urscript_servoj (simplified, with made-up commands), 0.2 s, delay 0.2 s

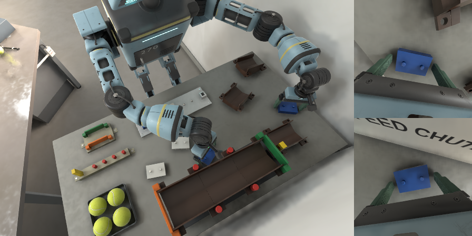R joints 115 8 -91 57 -98 74 -158, 668 -42 21, 18 9 -98, 46 -89 0, 104. L joints 112 40 -83 49 -96 87 -27, 652 420 19, 0 0 -100, -59 -81 0, 104. Torso joints 355. Base. Camera 832 -209 794, -44 15 -89, 45 89 -7
right: servoj([2.0038, 0.1451, -1.5860, 0.9871, -1.7144, 1.2994, -2.7564])
right: rq_move(13)
left: servoj([1.9542, 0.6924, -1.4468, 0.8624, -1.6747, 1.5176, -0.4632])
left: rq_move(13)
set_torso([0.355])
set_base([0.000, 0.000, 0.0000])

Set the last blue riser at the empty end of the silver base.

right: servoj([2.0007, 0.1454, -1.5873, 0.9865, -1.7167, 1.2954, -2.7563])
right: rq_move(106)
left: servoj([1.9496, 0.6925, -1.4469, 0.8620, -1.6758, 1.5120, -0.4604])
left: rq_move(106)
